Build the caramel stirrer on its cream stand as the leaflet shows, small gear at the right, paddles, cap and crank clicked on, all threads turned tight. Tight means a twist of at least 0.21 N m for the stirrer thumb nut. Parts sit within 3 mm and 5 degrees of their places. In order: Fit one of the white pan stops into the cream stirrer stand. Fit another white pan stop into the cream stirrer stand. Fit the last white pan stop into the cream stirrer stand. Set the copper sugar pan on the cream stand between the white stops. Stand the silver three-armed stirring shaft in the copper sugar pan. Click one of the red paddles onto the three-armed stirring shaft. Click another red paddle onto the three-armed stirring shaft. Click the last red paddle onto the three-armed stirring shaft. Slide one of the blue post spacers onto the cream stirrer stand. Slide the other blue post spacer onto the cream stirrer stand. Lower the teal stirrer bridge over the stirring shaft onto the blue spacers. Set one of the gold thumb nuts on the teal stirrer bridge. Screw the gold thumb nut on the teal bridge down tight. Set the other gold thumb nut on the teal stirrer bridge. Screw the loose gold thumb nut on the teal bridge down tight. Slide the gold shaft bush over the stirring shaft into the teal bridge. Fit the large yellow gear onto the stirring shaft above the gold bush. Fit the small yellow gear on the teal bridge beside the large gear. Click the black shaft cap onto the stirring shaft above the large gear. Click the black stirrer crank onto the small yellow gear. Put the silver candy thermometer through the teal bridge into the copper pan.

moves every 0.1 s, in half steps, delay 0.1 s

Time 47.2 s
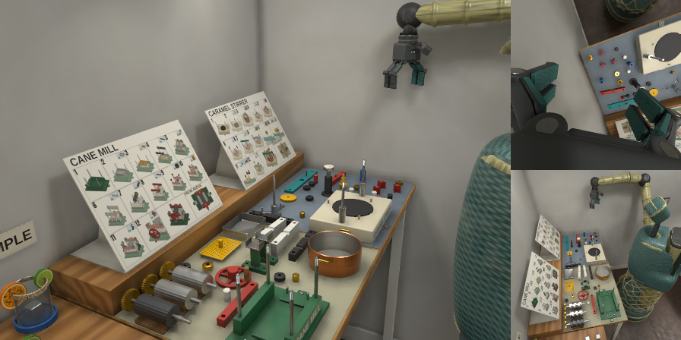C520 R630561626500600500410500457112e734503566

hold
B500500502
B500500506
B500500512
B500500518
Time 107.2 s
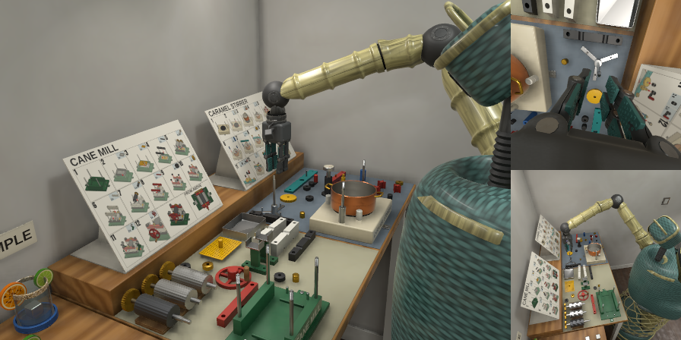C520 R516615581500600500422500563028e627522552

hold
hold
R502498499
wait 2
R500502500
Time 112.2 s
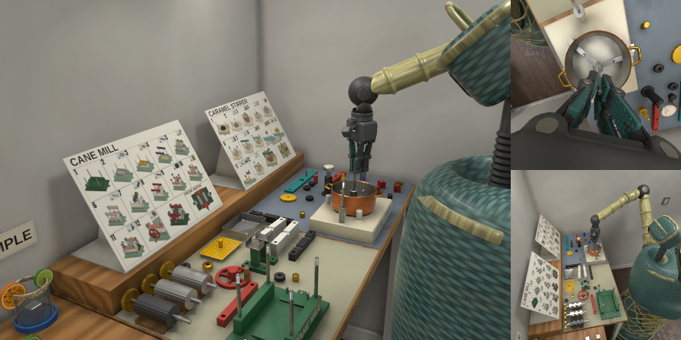C520 R579612562500600501457499590006e687510534

R499518498e497504506
hold
hold
R499496498
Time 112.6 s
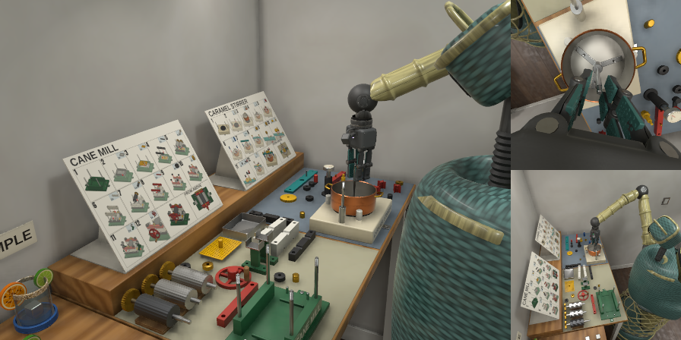C520 R579616562500600500457500590024e686511535

R499478498
R500456500
R500440500e516492483
R501436502500500500524e517496486
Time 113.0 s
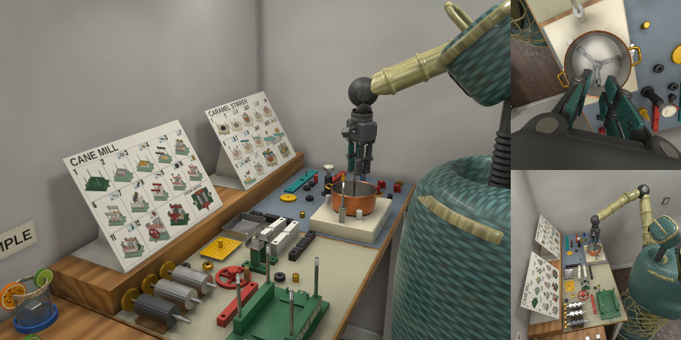C520 R579608562500600501457499590024e688510532

R509446516500498500500
R518462533
R532476555498498501500e530522509
R544484576498496501500e539534518
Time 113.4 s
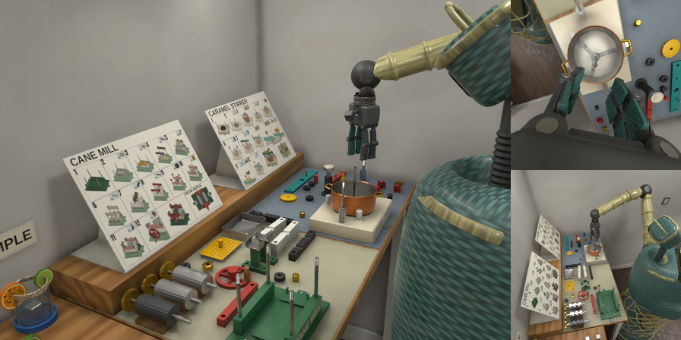C520 R583598569499600500456500590048e693512532

R549492587499496503500e536538521
R548498590499496503500e531536520
R546504584498494501500e525534521
R543510575e519532519
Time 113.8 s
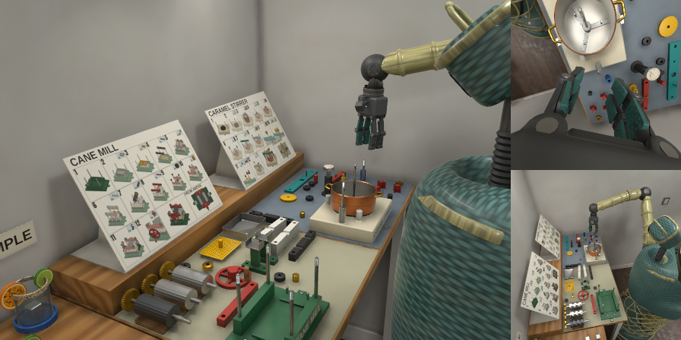C520 R593597588497600498452500588048e701520536

R539520568500496500500e517530518
R532528560501496502500e512528518
R528538551e510528519
R525550546500496500500e510530522
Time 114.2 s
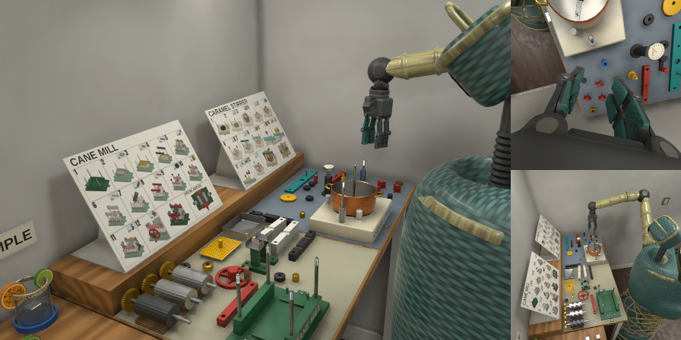C520 R601603602496600497450500587048e704527541

R522562540500496500500e508532523
R519572535501496502500e506534524
R515580528501496502500e506534524
R512586518499496503500e504536525
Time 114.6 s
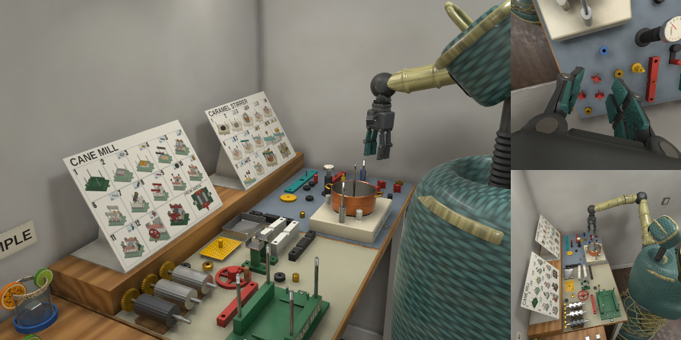C520 R605619610495600497448500585048e705534546

R509592513499496503500e502536524
R505590509e499534523
R502574504501498502500e497526520
R500552500e496518514
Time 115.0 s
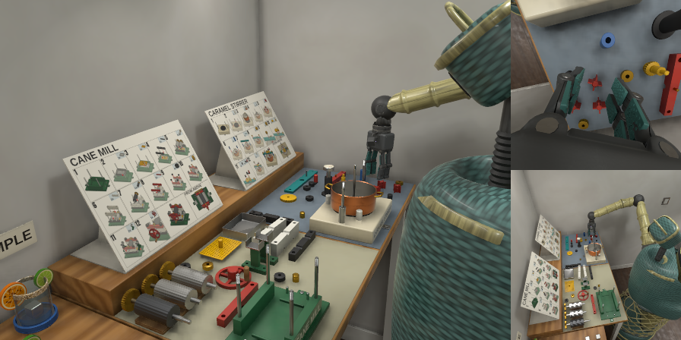C520 R607636612494600496446500584048e705540550

R499526498e498510508
hold
R499498498
hold
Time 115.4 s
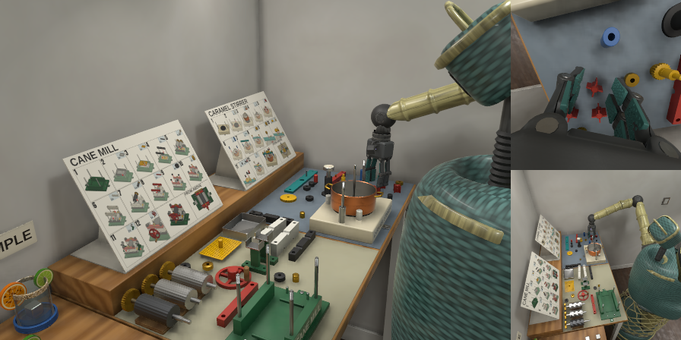C520 R607641612494600496445500584048e705542552

R499500498
R497512499
R496522497499498498500
R497526499
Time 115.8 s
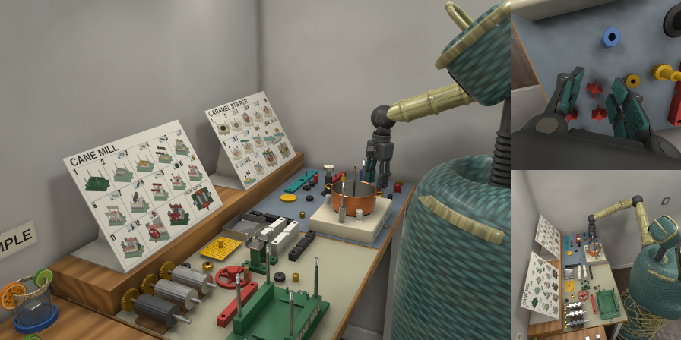C520 R606644612494600496445500583048e704543553

R497524499
R499514498
hold
hold
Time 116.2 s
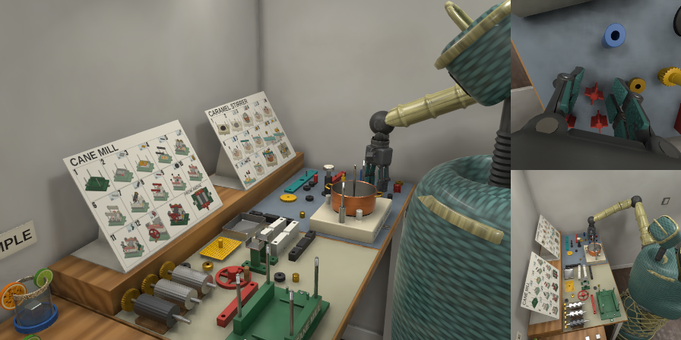C520 R606647612494600495445501583048e702543554

R500498500501500502460
R500498500500500500460
R500498500500500500460e503506501
R499500498500500500469
R499496498
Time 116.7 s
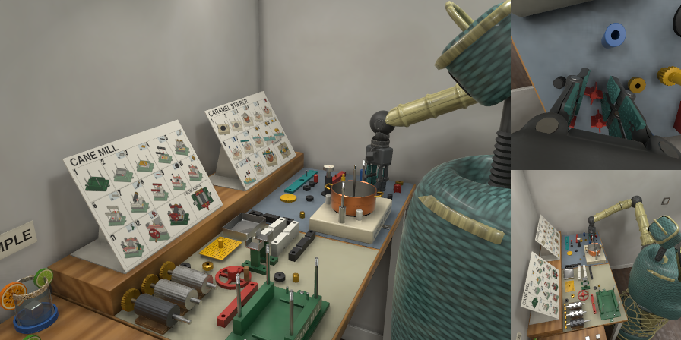C520 R606647612494600496445500583030e703544554

R499476498
R497454499
R498428496e511480483
R496408493e513476477
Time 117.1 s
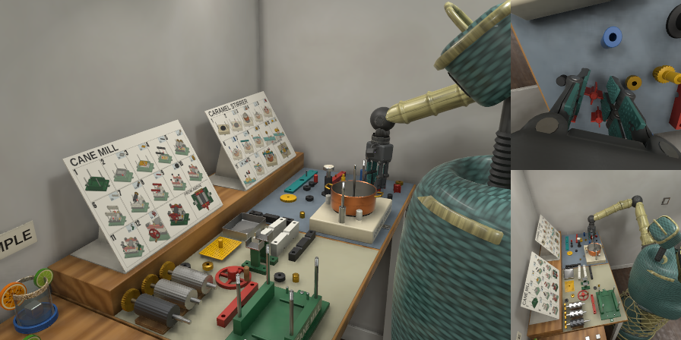C520 R606640612494600496445500583030e705541551

R494398489e509470475
R491396487500502500500e504466473
R488400482e502466474
R486406474e497466474
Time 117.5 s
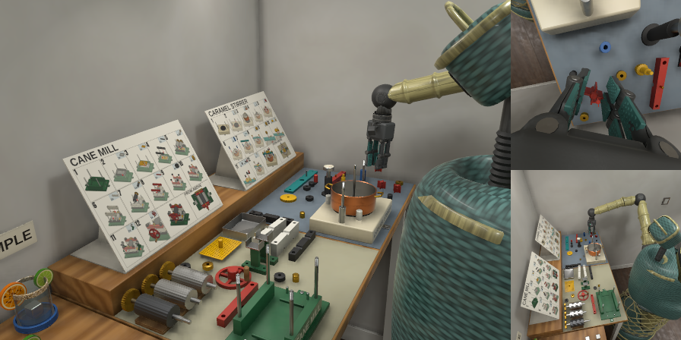C520 R605619609493600496446500584030e706534545

R483418468e496466475
R479428461499502498500e495470478
R476442456
R473452451
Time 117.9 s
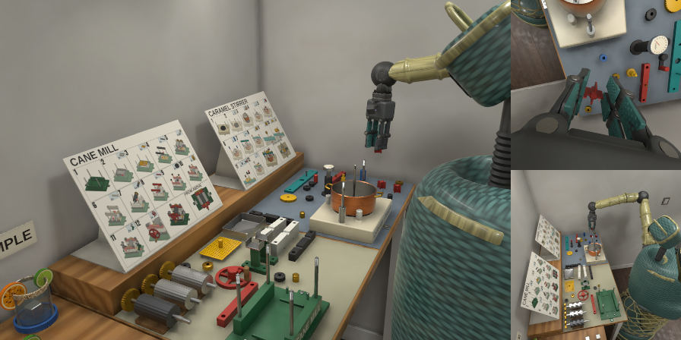C520 R602603603494600496446500584030e706529541

R471464445
R467476438e494480485
R463490431500502500500e493482488
R463502427e492480489
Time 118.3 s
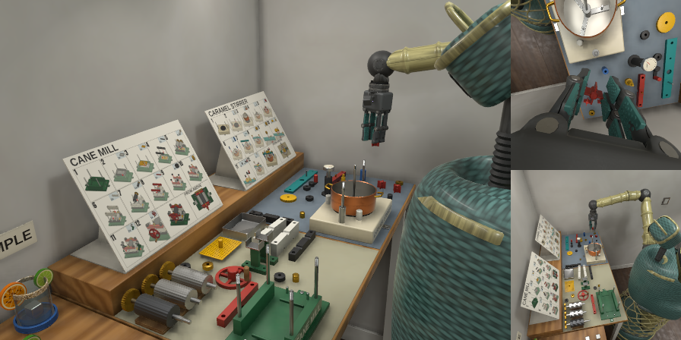C520 R595595589494600497446500584030e704522536

R463512427498502501500e488482491
R463524431e485484494
R468536440e484490500
R472548449e484494504
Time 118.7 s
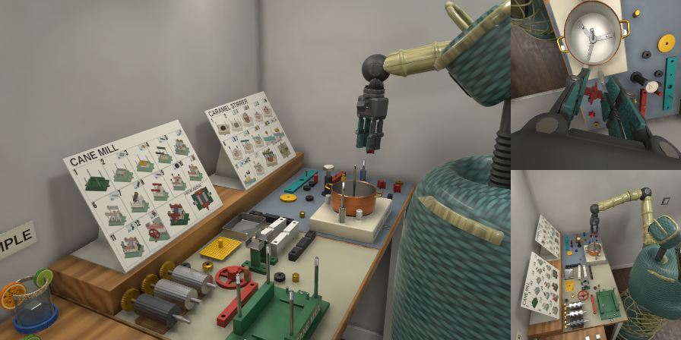C520 R587598574494600497448500585030e700518535

R477560458e482498510
R482570467500502500500e481502515
R487578475e479508520
R490582482e478512523
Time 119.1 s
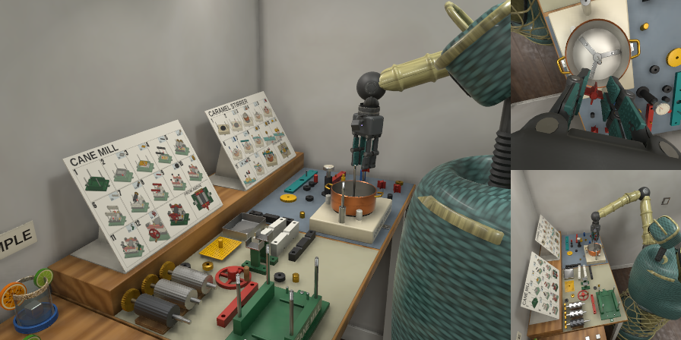C520 R582612566495600496448500586030e695518538

R495572491e482512521
R498554496e486508517
R501528497
hold
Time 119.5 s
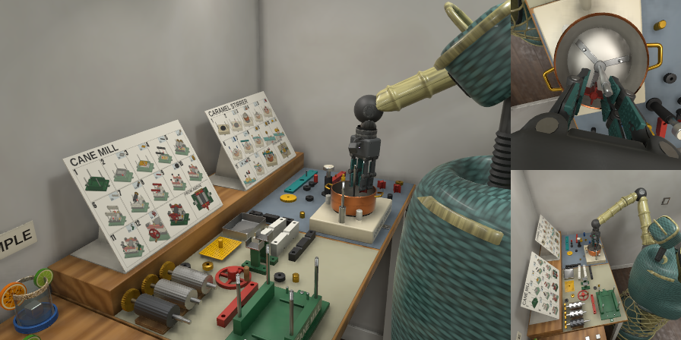C520 R581627564494600496448501586030e692520542

R499498498
hold
hold
hold
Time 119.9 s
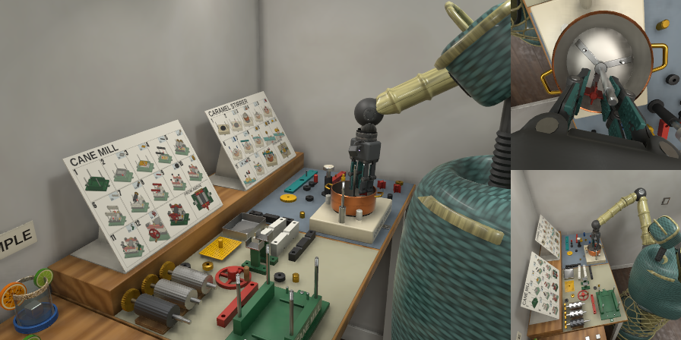C520 R581627564494600496448500586030e691520542

R500504500
R499510503
R499514503
R500516500
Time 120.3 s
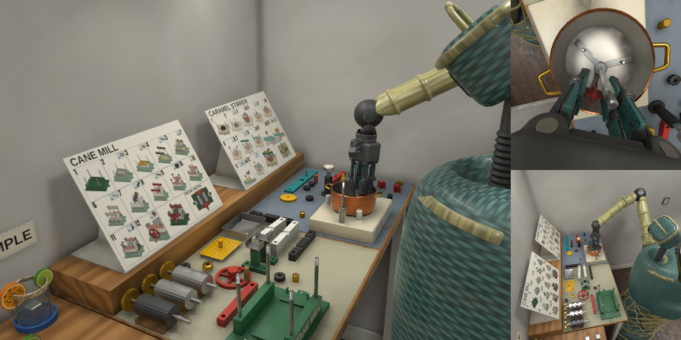C520 R581629564494600496448500585030e691520542

R499518498
R499518498
R500520500e499510510
R500522500
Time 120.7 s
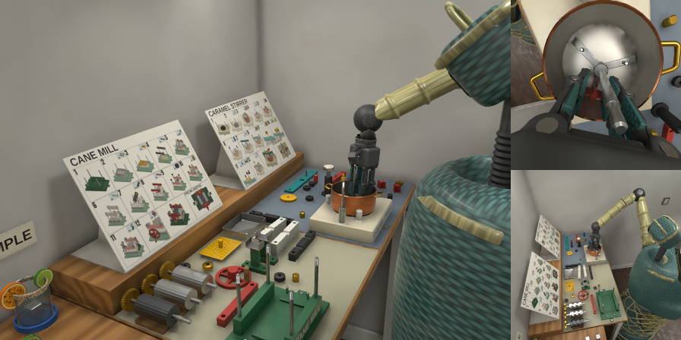C520 R581632564494600496448500586030e689521544

R500528500
R500536500
R500536500
R500528500
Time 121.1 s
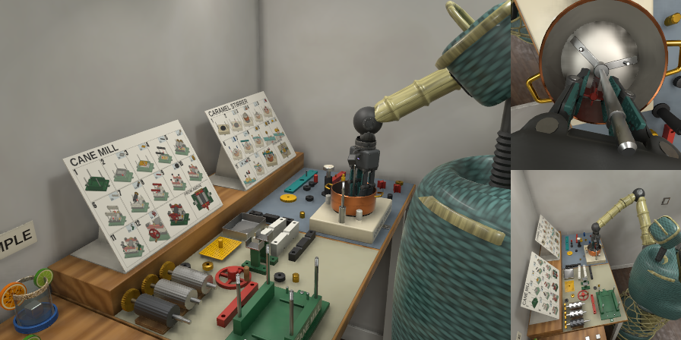C520 R581634564495600497448500586031e688521544

R500514500
R500502500
R500496500e513508502
R500492500
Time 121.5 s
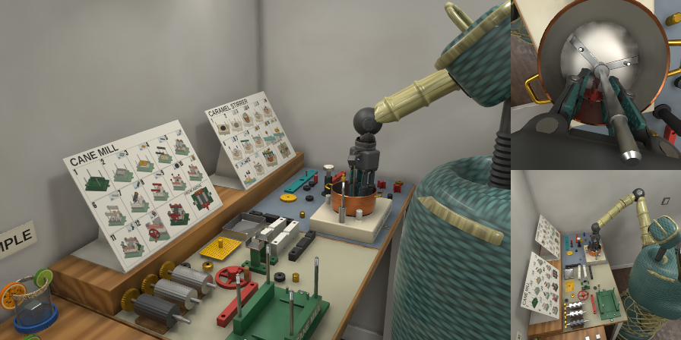C520 R581634564494600496448500586030e689521544

R499490498
hold
R499498498
hold
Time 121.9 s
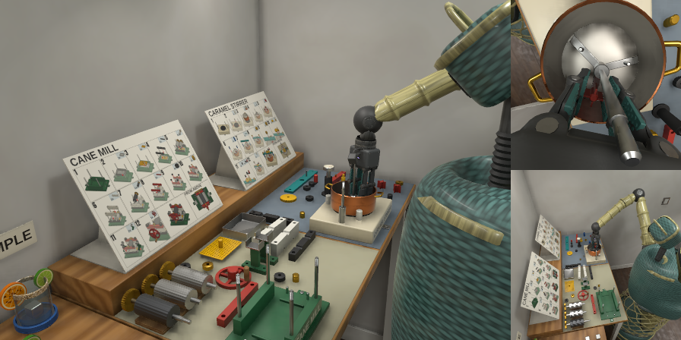C520 R581633564494600496448500586030e690521544

hold
hold
R499498498500500500510
R500498500500500500506
hold
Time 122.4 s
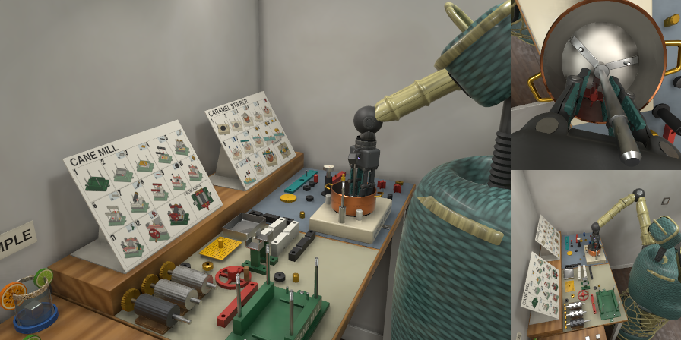C520 R581633564494600496448500586039e690521544

hold
hold
R499486498
R499464498500500500511
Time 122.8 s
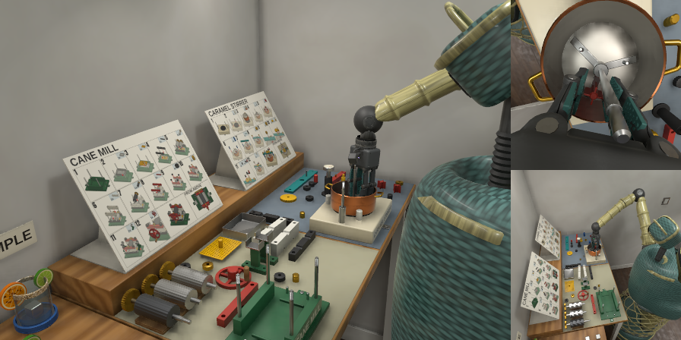C520 R581632564494600496448500586036e690521543

R499434498e521488480
R499410498e527486474
R501402502e524482469
R502404508502496499500e518482470
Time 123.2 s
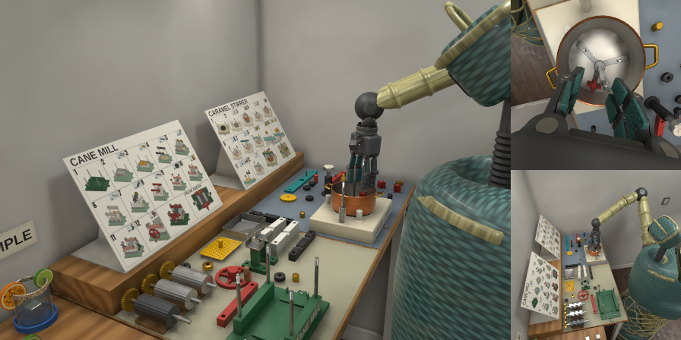C520 R582617564494600496448500586047e695518537

R507410517504492498500e516486475
R513422525503492496500e516492483
R523434538503492496500e515498490
R527446549504492495500e519512501
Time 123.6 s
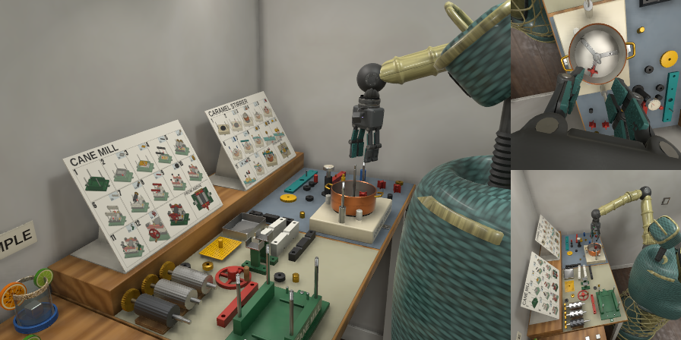C520 R583600567495600498445499583047e698516534

R532458560504490495500e528536521
R541470571504490495500e527542524
R547484584504490495500e521530518
R550492589504490495500e515524515
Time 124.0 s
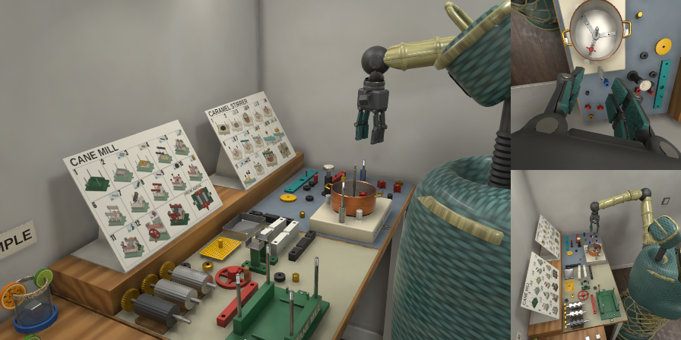C520 R591590580498600501439498579047e703522536

R552496592506490494500e512524514
R554502596506488494500e508524514
R551508591506488494500e506522515
R545514580506490494500e504520516
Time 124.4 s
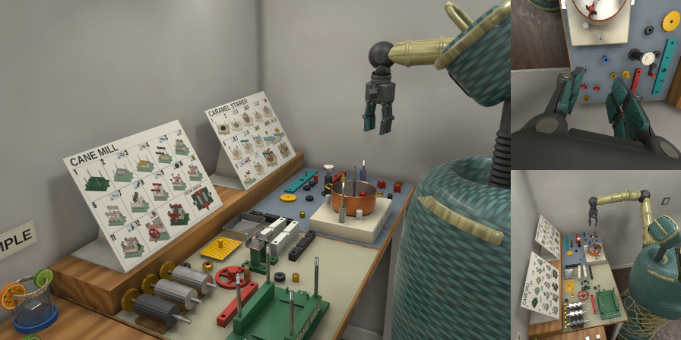C520 R604589603501600504432498573047e707529540

R540522569504492495500e501518515
R533534562504492495500e500520516
R530548556504492495500e501524518
R527558549504492495500e503526519
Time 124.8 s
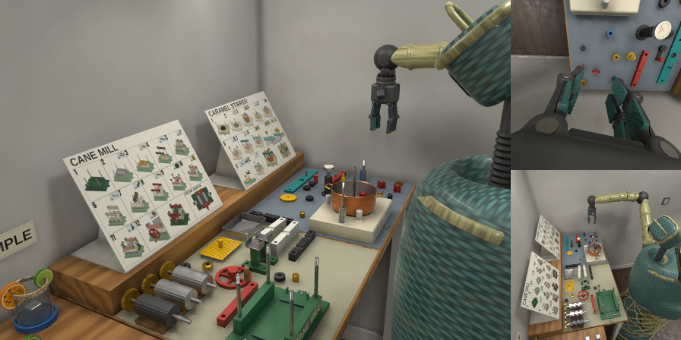C520 R612594618504600507427498568047e707534544

R524570540506492494500e503526519
R518580533506490494500e503528519
R513592525504490495500e502530520
R510600519504490495500e500530521
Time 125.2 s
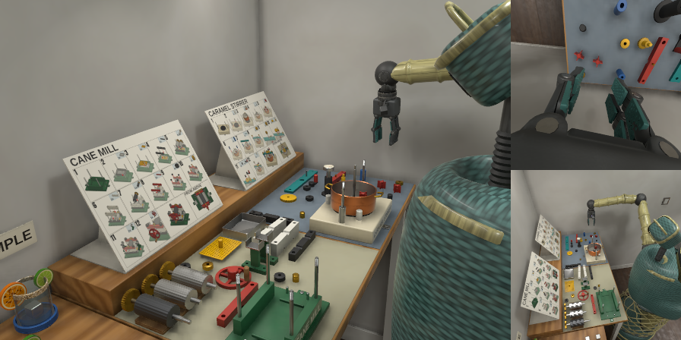C520 R617611627507599510422499563047e708540549

R508604511504490495500e498530522
R505602504503494496500e493524520
R500588500504496498500e485512515
R499568498502498499500
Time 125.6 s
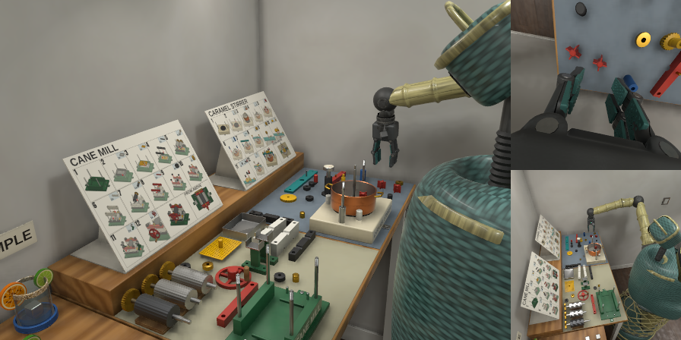C520 R619633629509599512419500559047e706544553

R499540498
R499514498
R499502498
hold
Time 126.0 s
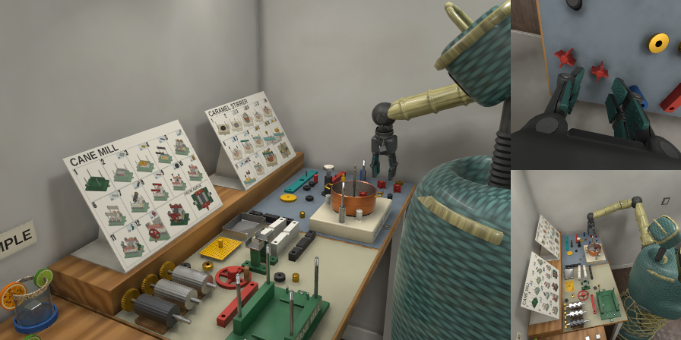C520 R619641629509599512419500558047e704545554

hold
hold
R500510500
R499522503500498500500
R499526503
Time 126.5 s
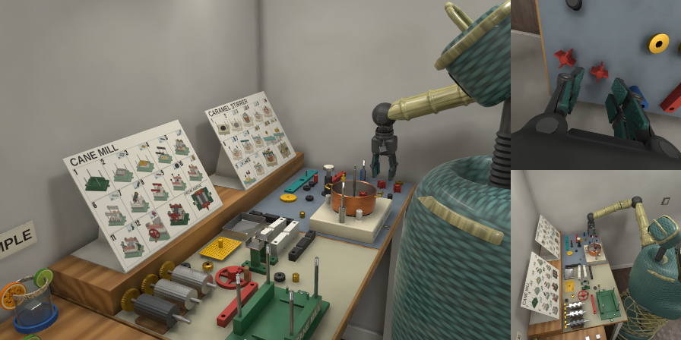C520 R619642629509599513419500558047e704546554

R498522501
R499512498
hold
hold
